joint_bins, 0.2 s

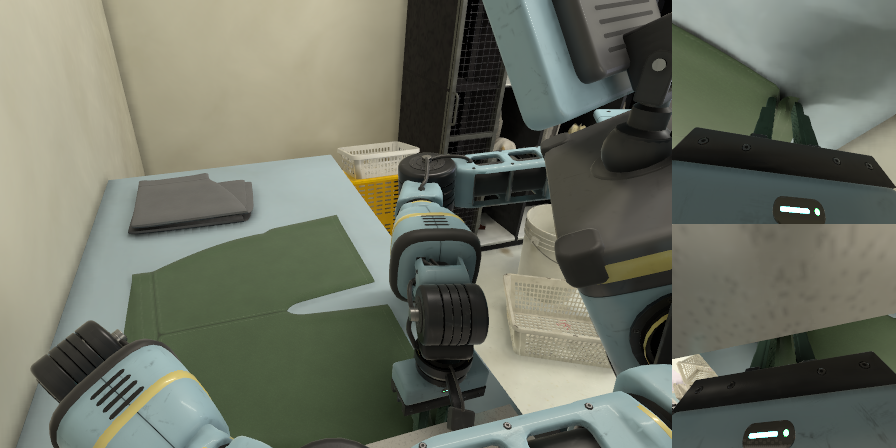R joints 117 -16 -93 94 85 -89 -15, 311 165 15, 0 0 -100, 83 56 0, 23. L joints 115 36 -84 55 -83 71 -41, 702 295 17, 20 -29 -94, 84 55 1, 23. Torso joints 331. Base. Camera 310 568 573, 28 -81 -52, -95 -32 0

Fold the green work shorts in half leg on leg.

125 128 131 126 126 124 126 38 129 128 127 129 128 130 130 39 127 128 128 128
